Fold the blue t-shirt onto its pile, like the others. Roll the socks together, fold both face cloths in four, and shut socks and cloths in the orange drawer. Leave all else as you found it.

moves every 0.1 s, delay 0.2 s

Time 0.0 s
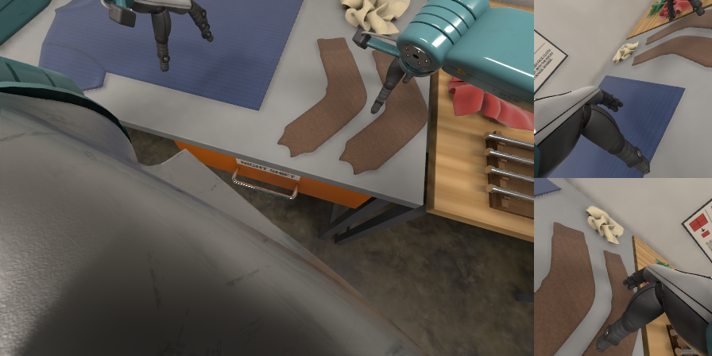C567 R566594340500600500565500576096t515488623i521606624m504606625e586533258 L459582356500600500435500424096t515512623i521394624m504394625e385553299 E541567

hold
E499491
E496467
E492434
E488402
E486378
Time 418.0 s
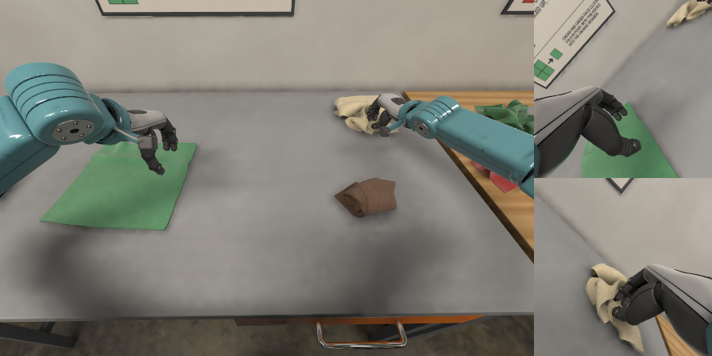C548 R579601396496591542492458590011t513534624i521560626m504560626e605557286 L447581337500600507492507401050t515486625i521421625m504421625e386561274 E500549

R476501489497502500500t502495501
R474502488496501500500t502495501
R472502486496501500500t502496501
R469501485497502500500m500501500
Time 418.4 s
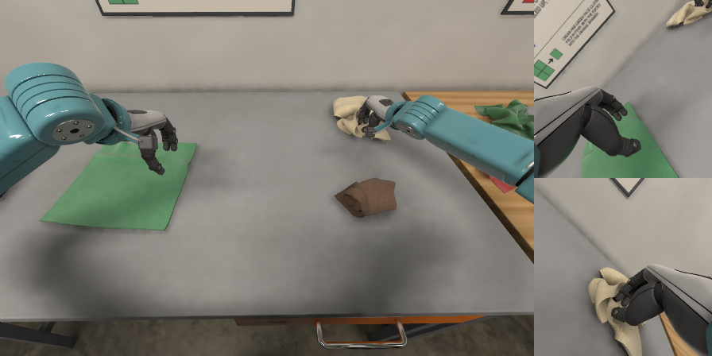C548 R571601392498592539494461592012t514533624i521560625m504560626e605557286 L447581337500600507492507401050t515486625i521421625m504421625e386561274 E500549

R466501484497502500500t502496501
R463502483497502500500e491503505
R461502481497502500500t502497501e489502507
R460502480496502500500
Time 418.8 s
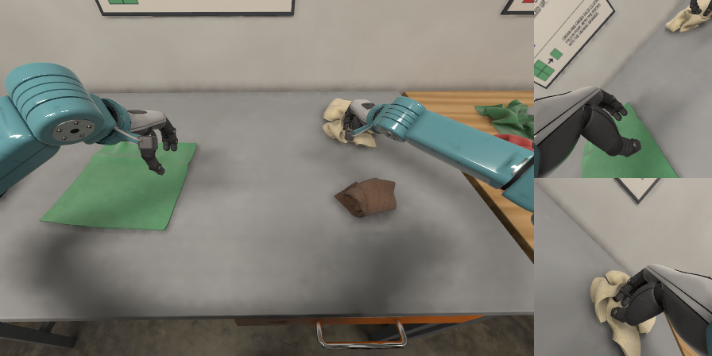C548 R556601385499594534496466594013t515532625i521560625m504560626e602559287 L447581337500600506492507400050t515486625i521421625m504421625e386561274 E500549

R460502479496502500500
R462502479497502500500
R463502478498502500500
R462501477498503500500t501497501
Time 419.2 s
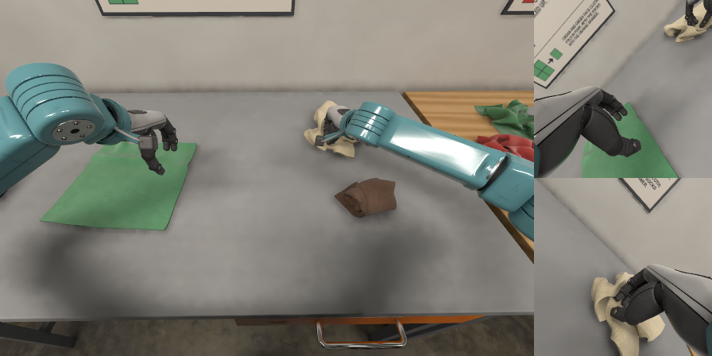C548 R540601376500595530499470595013t516533625i521560626m504560626e596561290 L447581337500600506492506400050t516486625i521421625m504421625e386561274 E500549

R462501476499503500500e480504508
R463502476499503500500t501498500e479504508
R466501476499503500500e478505507
R468502475499503500500e478506506
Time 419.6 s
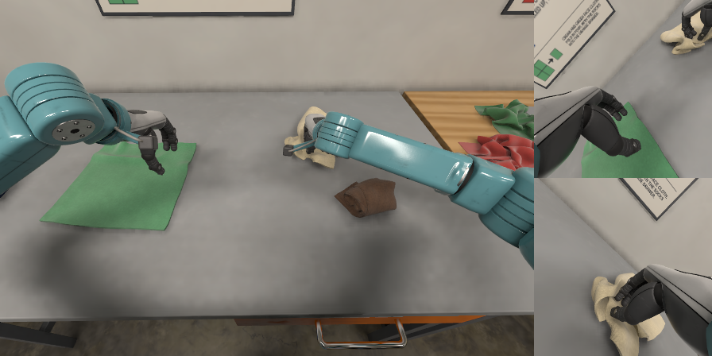C548 R525601367501596529503471596013t516533625i521560626m504561626e588563293 L447581337500600507492507401050t516486625i521421625m504421625e386561274 E500549

R471501474499503500500
R475501475499503500500
R479501476499503500500t500498501
R481501475
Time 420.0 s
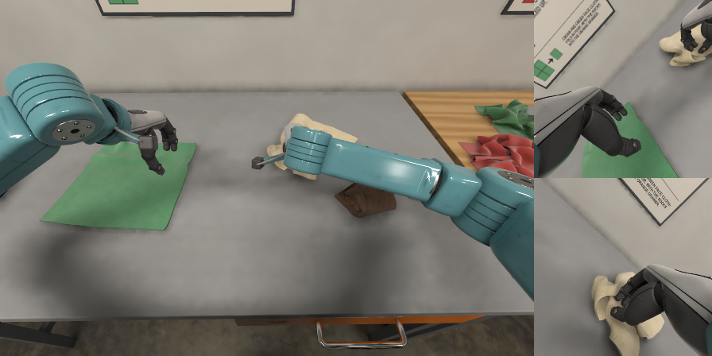C548 R513601357502596528507472596013t516533624i521560626m504561626e580566295 L447581337500600506492506400050t515486625i521421625m504421625e386561274 E500549

R482501475500502500500
R484502475500503499500
R488502478e488503501
R492501483500501500500e492501501
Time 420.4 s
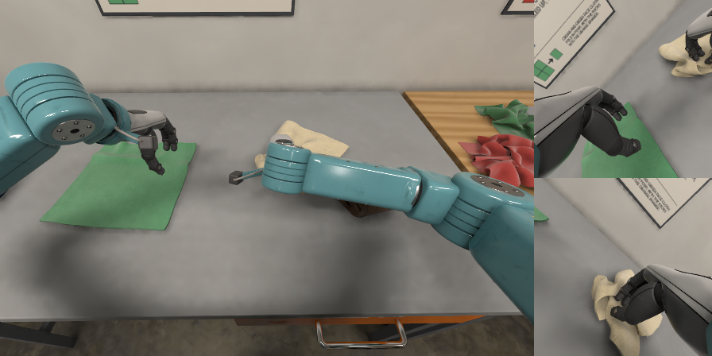C548 R506601346503596528511472595012t516534625i521560626m504561626e574569295 L447581337500600507492507400050t515486625i521421625m504421625e386561274 E500549

R495501489t499497501
R498501495499501500500
Rt499496500
hold
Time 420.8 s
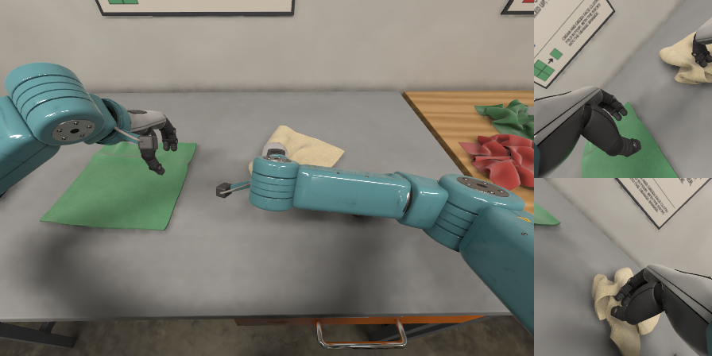C548 R504601342504596528512472595012t515534625i521560626m504561626e572569295 L447581337500600506492506400050t515486625i521421625m504421625e386561274 E500549

hold
R500495499500499500500t500491500i500505500m500505500
R500488499499497500500t500484500i500510500m500510500
R501481499498496500500t500478500i500515500m500515500
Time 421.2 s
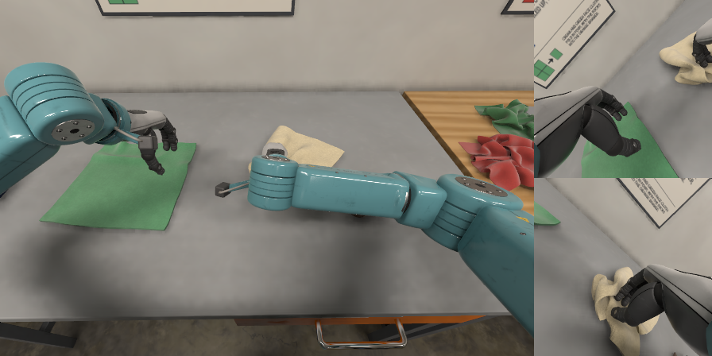C548 R504600341504596527512473595016t515531624i521561626m504562626e572569295 L447581337500600506492507400050t515486625i521421625m504421625e386561274 E500549

R502478499498495500500t500485500i500513500m500513500
R503480500498493500500t500495500
R505483501498491500500t500502500
R509487502497488500500
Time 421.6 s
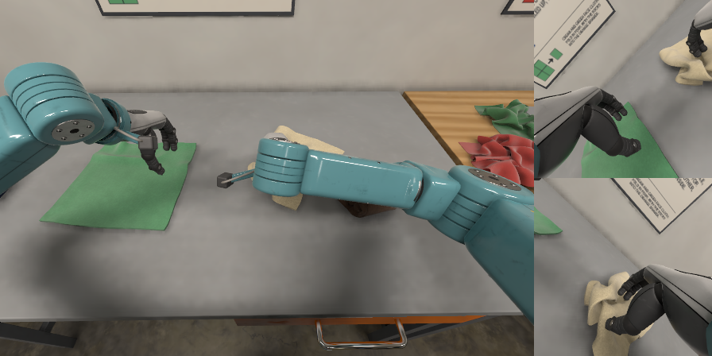C548 R504592341502597525504475597050t515512624i521577626m504577626e574565296 L447581337500600507492507401050t515486625i521421625m504421625e386561274 E500549

R513489503496486500500e527488497
R517490504496485499500t500501500e531487495
R521491505497485499500e533489492
R523492506497485500500
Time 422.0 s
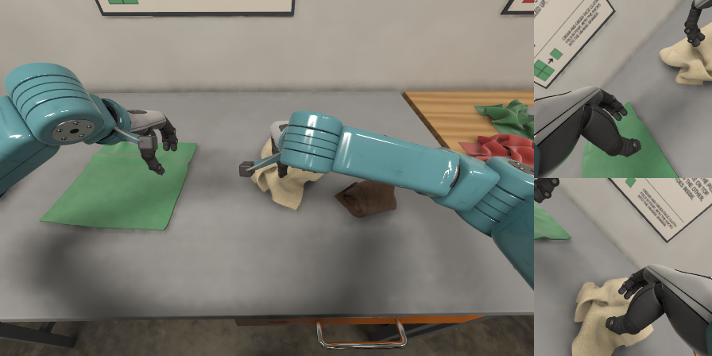C548 R509587342498598520485480597048t515515624i521578626m504578626e585560295 L447581337500600507492507401050t515486625i521421625m504421625e386561274 E500549

R524494506497484500500
R524496506497484500500
R523498507497485499500
R521498508497485499500
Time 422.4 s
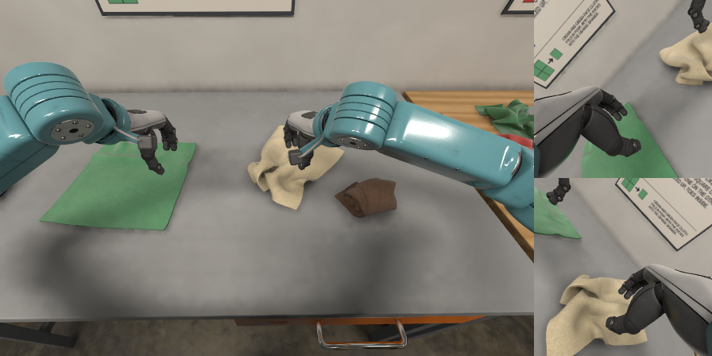C548 R519584344495599515463484591048t515515624i521578626m504578626e598557290 L447581337500600507492507401050t515486625i521421625m504421625e386561274 E500549

R520499508497485499500
R521500509498485499500
R521500510499484499500
R521501511499484498500
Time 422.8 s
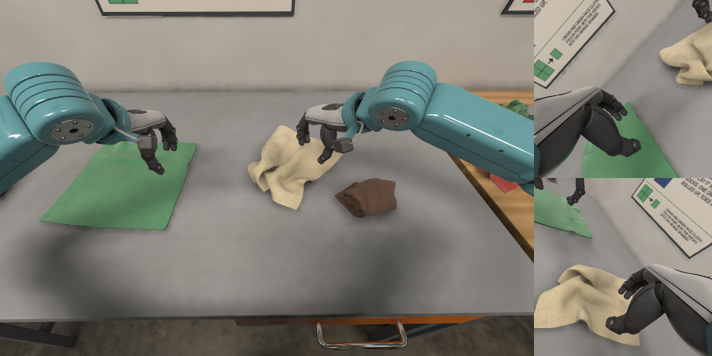C548 R527584347494599510446488583048t515515624i521578626m504578626e604554287 L447581337500600507492507401050t515486625i521421625m504421625e386561274 E500549

R521501511498485498500
R520501512498485499500
R520501513499485499500
R516501511499488499500
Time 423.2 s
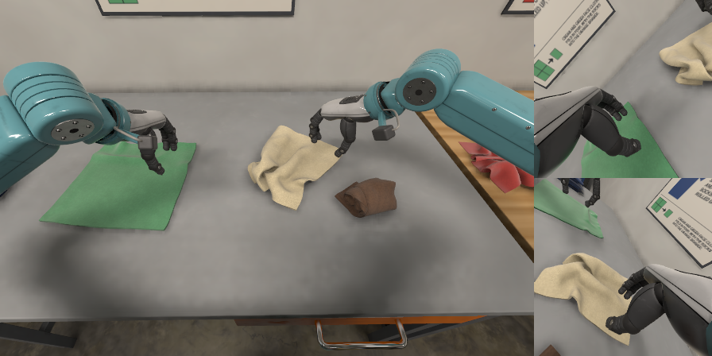C548 R536584351494600507428491569048t515515624i521578626m504578626e608553284 L447581337500600507492507400050t516486625i521421625m504421625e386561274 E500549

R511500507499491499500
R505500503
hold
hold
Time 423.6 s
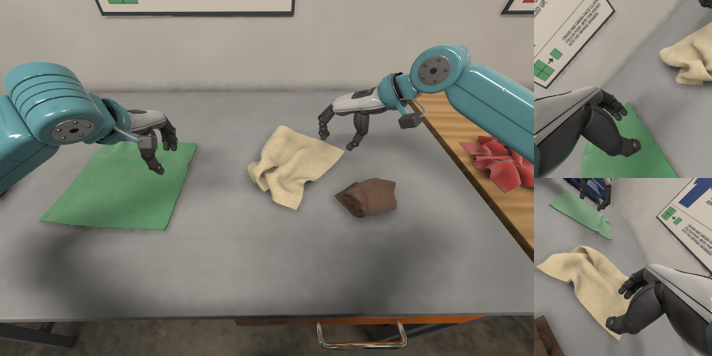C548 R542584355494600504418493556048t515515624i521578626m504578626e607552285 L447581337500600506492507400050t515486625i521421625m504421625e386561274 E500549

hold
hold
R501500500
hold
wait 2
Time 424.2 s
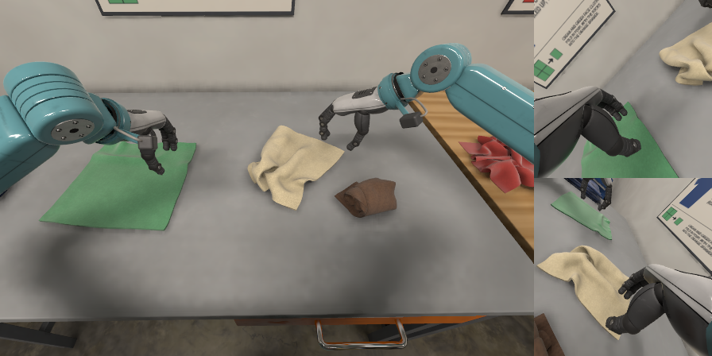C548 R542584355494600504418493556048t515515624i521578626m504578626e607552285 L447581337500600507492507401050t515486625i521421625m504421625e386561274 E500549

R501501502500497500500t500501500i500499500m500499500 L512501499500498500500t500497500i500501500m500501500
R501501505500494500500 L526502497500496500500t500492499i500505500m500503500
R502502509500491500500 L539503496499495500500t500497500i500502500m500501500
R502502511500490499500e488496510 L545503496499493500500t500501500m500501500
R502503511500489499500e486495511 L548504495500492500500
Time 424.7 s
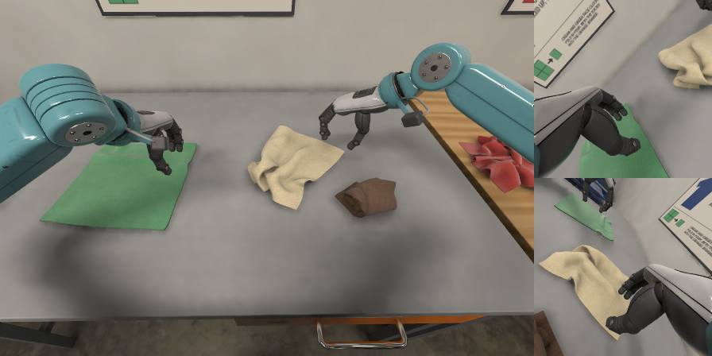C548 R542585357494600504415493552047t515516624i521577626m504578626e605552287 L454581336500600506496506400043t516482624i521424625m504422625e394564281 E500549

R501504510500488499500 L548505495500493500500
R501504509500488499500 L546506496499493500500e542495523
R500504509500489499500 L544507497499493500500e538485522
R500505509500491499500 L544507498499494500500e536478520
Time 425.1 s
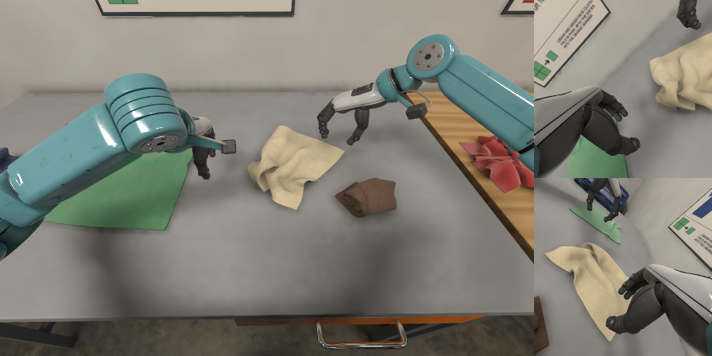C548 R543586361495600503407494536047t515516624i521577626m504577626e598551291 L474584334500600505507505400046t515484624i521423625m504423625e413565292 E500549

R498506508500493499500 L545508498499495500500e537475518
R498506507500493499500 L546508498500496500500e538474515
R497507507500493499500 L545510498500496499500e540475512
R496507507500493499500 L542511499499496499500e539477508
